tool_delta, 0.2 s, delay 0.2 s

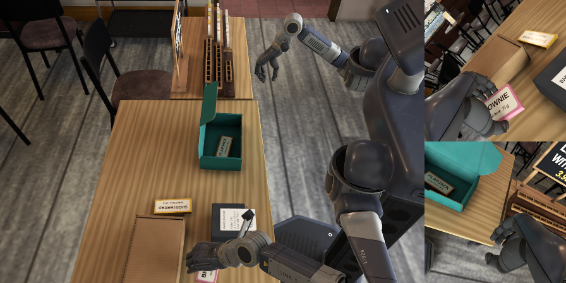R 233 868 1080, 22 96 -18, -95 26 18, 24, tips 15 27 124, 21 66 125, 4 66 126, -13 67 122, -28 69 109. L -9 948 351, 0 100 0, 97 0 -25, 53, tips 16 -10 124, 21 -79 125, 4 -78 125, -13 -78 122, -28 -91 109. Base. Camera 1843, 0 76 65, 100 0 0

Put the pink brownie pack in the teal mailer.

R500500500500500500501t500500500i500500500m500500500r500500500l500500500 L566473468500500500485t500488499i500506499m500505499r500502500l500500500 B500500500
